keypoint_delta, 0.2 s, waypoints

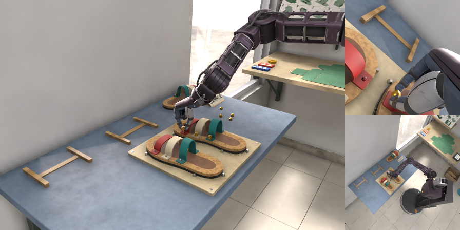R 43 457 856, -1 100 1, -80 -1 60, 2, tips 12 28 105, 13 49 106, 5 37 58, -8 34 51, -18 34 47. Base. Camera 513, 1 44 90, 100 -2 0

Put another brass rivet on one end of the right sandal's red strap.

R503504501496501503503501498t501507498i501493498m500500501r500500500l500500500 B500500501
